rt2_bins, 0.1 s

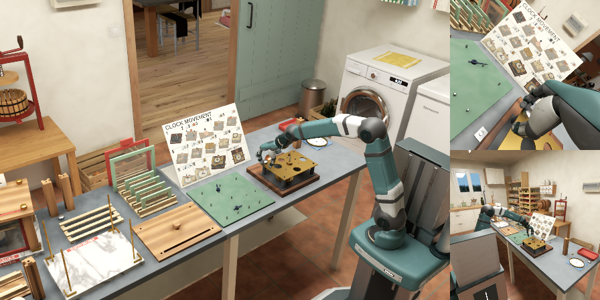R 171 -576 112, 0 -1 -100, 16 -99 1, 34, tips 16 24 124, 22 71 125, 10 74 126. Base. Camera 1306 595 1186, -51 -67 -53, -81 59 3

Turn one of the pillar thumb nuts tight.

0 126 125 128 128 128 126 169 128 128 128 128 128 128 128 127 128 128 128 128
